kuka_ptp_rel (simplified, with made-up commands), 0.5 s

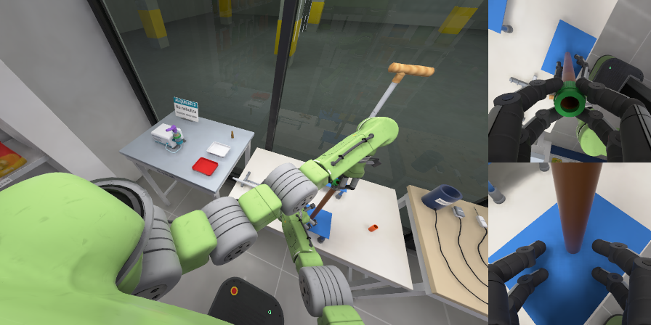R joints -28 -2 54 16 113 73 -17, 569 -124 821, 48 -47 -74, -71 -71 0, 51, tips 19 -34 147, 18 33 147, -18 35 146, -18 -35 146. L joints -34 57 27 22 52 -136 108, 586 -148 1125, -2 0 -100, -92 -39 2, 13, tips 19 14 146, 18 -15 146, -18 -12 146, -18 13 146. Torso joints 817. Base. Camera 104 33 1662, 60 28 -75, 42 -91 0

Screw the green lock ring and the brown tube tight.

R: GRIP(51.9)
L: PTP_REL {A1 -0.50, A2 1.12, A3 -7.24, A4 8.71, A5 2.27, A6 -5.06, A7 -60.07}
L: GRIP(0.0)
L: SET_index({index_x 0.0, index_y 1.3, index_z -0.6})
